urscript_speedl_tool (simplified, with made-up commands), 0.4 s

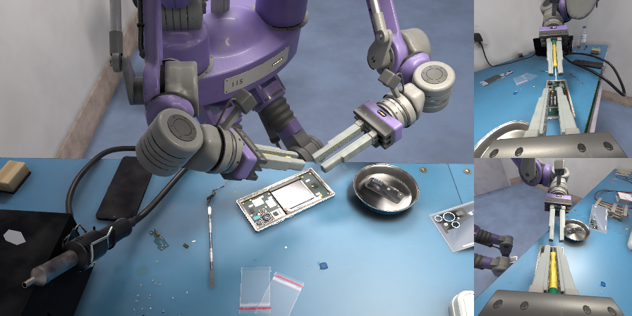R 58 510 506, 73 57 38, 46 0 -89, 11. L 112 533 525, -85 26 -46, -48 -3 88, 15. Camera 1365, -5 70 71, 100 7 0

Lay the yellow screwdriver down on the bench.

right: speedl(in_tool([0.000, 0.000, 0.000, 0.00, 0.00, 0.00]), a=5)
right: rq_move(255)
left: speedl(in_tool([0.046, 0.018, 0.052, -0.04, 0.15, 0.06]), a=5)
left: rq_move(207)
